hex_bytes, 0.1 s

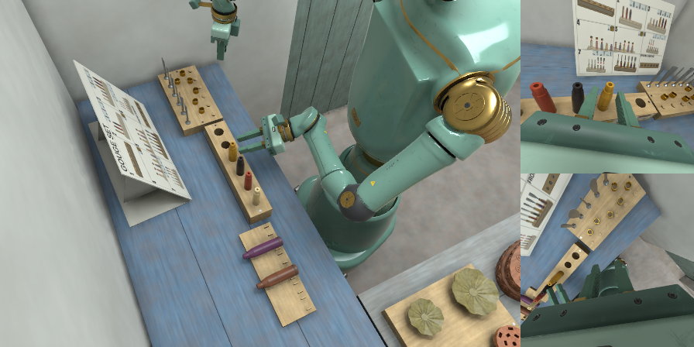R -65 797 912, -6 100 0, 14 1 99, 26. L 3 929 673, -92 37 -12, -14 0 99, 32. Base. Camera 1814, 5 85 52, 100 -6 0

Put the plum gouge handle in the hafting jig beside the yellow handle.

800800800800800800C338717877BE8207697DEB4E800800800
